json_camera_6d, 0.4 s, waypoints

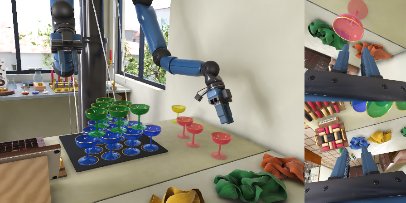R -265 -100 769, 20 94 -27, 90 -7 43, 28. L 288 73 929, 20 92 -33, 75 7 66, 28. Base. Camera 1070, 4 -97 -24
{"right": {"position": [-0.265, -0.100, 0.769], "rotation": [-0.385, 0.335, 0.860, 0.900, -0.070, 0.430], "gripper": 0.028}, "left": {"position": [0.288, 0.073, 0.929], "rotation": [-0.630, 0.383, 0.676, 0.749, 0.071, 0.658], "gripper": 0.028}, "base": [0.000, 0.000, 0.000]}

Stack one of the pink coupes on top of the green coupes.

{"right": {"position": [-0.265, -0.101, 0.769], "rotation": [-0.385, 0.335, 0.860, 0.900, -0.070, 0.430], "gripper": 0.028}, "left": {"position": [0.288, 0.120, 0.936], "rotation": [-0.630, 0.383, 0.676, 0.750, 0.071, 0.658], "gripper": 0.028}, "base": [0.000, 0.000, 0.000]}
